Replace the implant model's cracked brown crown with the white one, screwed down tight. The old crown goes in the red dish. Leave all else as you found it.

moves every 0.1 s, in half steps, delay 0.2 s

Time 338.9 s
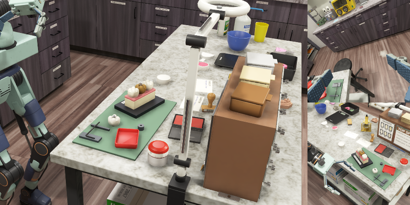C529 R392605540494552415403519518138e329519628

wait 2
Re496500490
Re492500482
hold
Re493502486
hold
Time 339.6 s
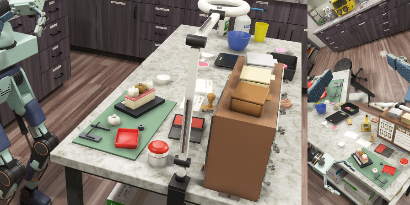C529 R392605540495552415403519518138e329519626

hold
hold
hold
B503499500
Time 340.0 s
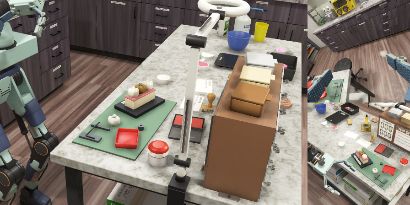C529 R392605540495552415403519518138e328519624

B513497500
B524494500
B528493500
B519495500
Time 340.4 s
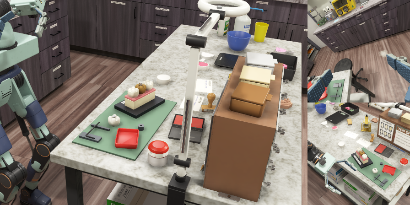C529 R396605537495552415403519518138e332519621

hold
hold
hold
hold
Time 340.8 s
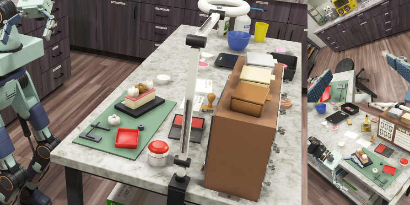C529 R401605533494552415403519518138e336519618

hold
hold
R506502500502508484500
R513502501505518465500
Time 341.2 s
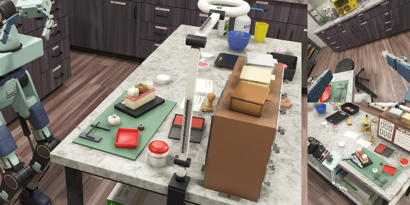C529 R400605534495552415403519518138e336519618

R519504501509530445500
R523506501512540427500
R530506499515550415500
R532506500518556412500
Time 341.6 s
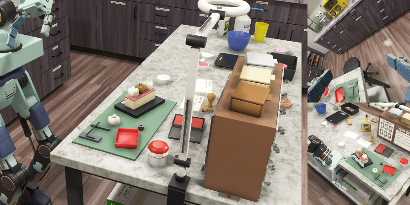C529 R403606534497557418418546535138e336519618

R533506503520558413500
R533506503522560414500
R532506502525564415500
R532506500527566416500
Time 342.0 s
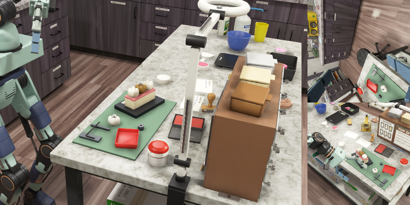C529 R411608534506569427491573568138e336519619

R532506500528568421500
R532506502531570424500
R534506501534572425500
R534506501535572428500
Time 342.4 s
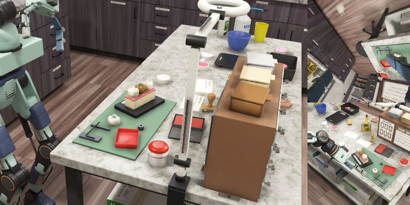C529 R417609535513576437557547568138e338519619

R532508502536574432500
R532506502539576436500
R532506500542576437500
R532506500543576440500
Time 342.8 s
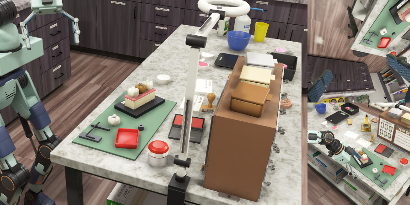C529 R424611535522582448596491527138e342518618

R532506502546580443500
R532506502549580447500
R532508502551580449500
R530508501552580452500
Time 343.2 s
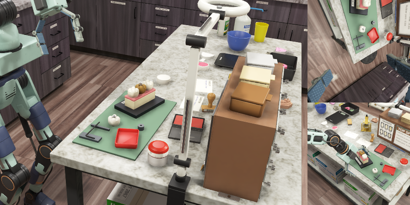C529 R432612535531586460579453461138e347518617

R532506502554580457500
R532506502557580460500
R530506501555576464500
R525506502549566470500
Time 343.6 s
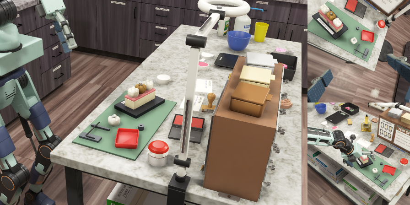C529 R439614536540588473521463410138e354518614

R521504502539550479500
R514502501527534485500
R506502500514518493500
R502500501
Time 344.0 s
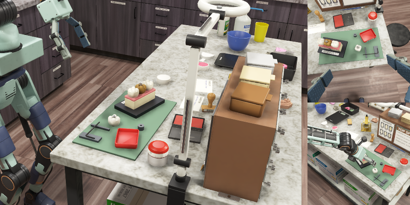C529 R444615536547587484471498404138e360519611

hold
hold
R516506509500496504492
R536514517502494512474
R564524528501492518500e565512494
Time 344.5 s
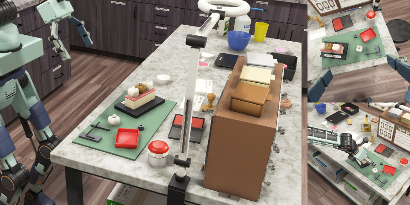C529 R444615536547587484468500405138e361519611

R582530537502488522460
R592534544502486527470
R599538544505486530463
R602538545506486528500
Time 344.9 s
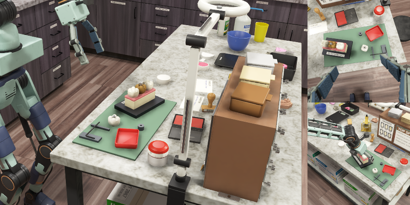C529 R456619542537592488474498403106e373522609

R602538547506484528472
R600536546507484526500
R598540546507484525467
R576550535505488519500
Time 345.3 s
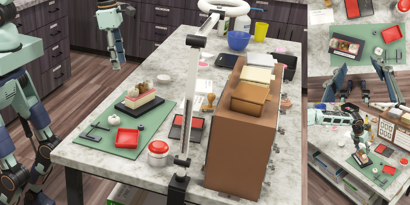C529 R477627552516599494486497401064e399533608

R553558523506492513485
R528554511
R510542502500498500500
R500522500
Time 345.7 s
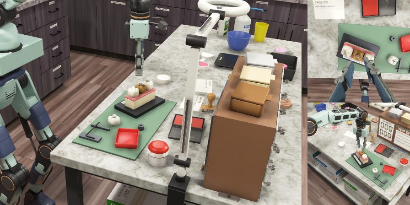C529 R495639560499600500496500400023e420554604

hold
R501498498501500498500
hold
R500500500500500500493
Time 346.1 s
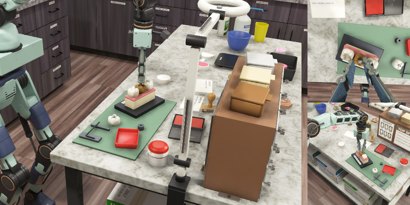C529 R495644560500600500496500400023e421555604

R498504499
R495508496
R496510494
R499510497
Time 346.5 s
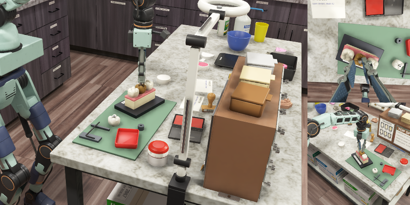C529 R495644560500600500496500400016e421555604

R500510500
R500510500
R500510500
R500512500
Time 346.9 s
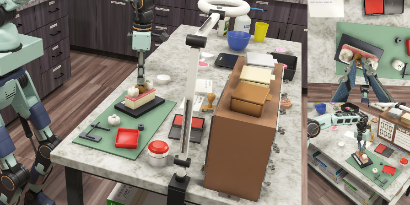C529 R494646560500600500496500400016e421555603

R500512500
R500512500
R500510500
R500500500
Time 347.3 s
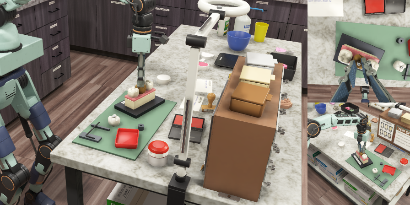C529 R494648559500600500496500400016e422556603

hold
hold
hold
hold
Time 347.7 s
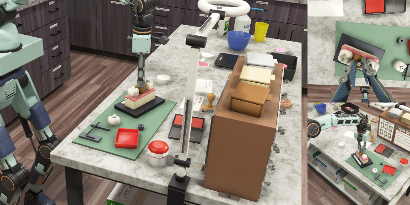C529 R494648560500600500496500400016e422556603

hold
R500494500
R500490500501500498483
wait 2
R500498500
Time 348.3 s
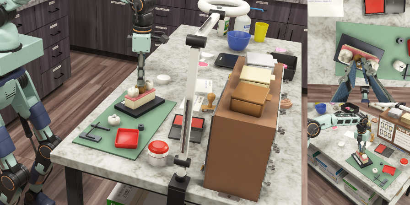C529 R494647559500600500496500400009e421555603

hold
hold
hold
hold
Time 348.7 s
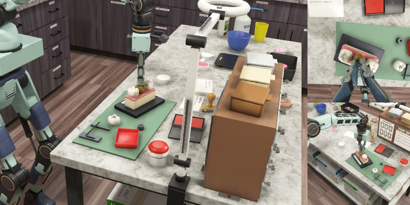C529 R494647559500600500496500400006e421555603

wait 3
R500496500
hold
hold
R500496500500488500500
R500496500500470500500
R500496500498438499500
R500496500497408501500
R500496500497392501500
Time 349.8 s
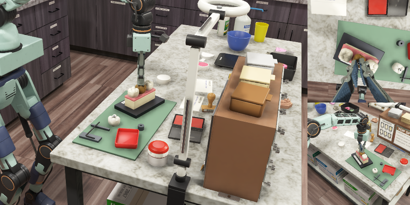C529 R494647559500600500512500401006e420554602

R500496500497388501500
R500496500498388499500
R500496500498390499500
R500496500497390501500
